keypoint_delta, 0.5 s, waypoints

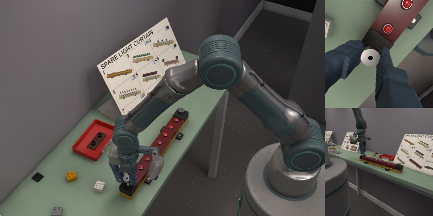R -111 1189 829, 0 100 1, 98 0 -18, 24. Base. Camera 1276, 0 71 70, 100 0 0

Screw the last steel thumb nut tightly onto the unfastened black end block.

R500504498525501494478500503 B500500500
